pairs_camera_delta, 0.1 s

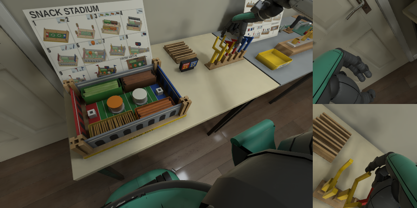R 355 -314 619, -7 56 82, -43 -76 48, 55, tips 15 -1 125, 15 93 125, 6 43 74, -10 40 66, -21 39 60. L -536 40 136, -4 57 82, 43 75 -50, 22, tips 15 -28 124, 24 -65 126, 6 -65 126, -10 -40 66, -21 -39 59. Base. Head -26 48. Camera 462, 7 -56 -82

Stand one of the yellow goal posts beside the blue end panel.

R: position x=+0 y=+0 z=+0 grip=-6 thumb thumb_x=+0 thumb_y=+4 thumb_z=+0 index index_x=+0 index_y=-5 index_z=+0 middle middle_x=+0 middle_y=+0 middle_z=+0 ring ring_x=+0 ring_y=+0 ring_z=+0 little little_x=+0 little_y=+0 little_z=+0 | L: position x=+0 y=+0 z=+0 grip=+1 thumb thumb_x=+0 thumb_y=+0 thumb_z=+0 index index_x=+0 index_y=+0 index_z=+0 middle middle_x=+0 middle_y=+0 middle_z=+0 ring ring_x=+0 ring_y=+0 ring_z=+0 little little_x=+0 little_y=+0 little_z=+0 | base forward=+0 left=+0 turn_left=+0.0
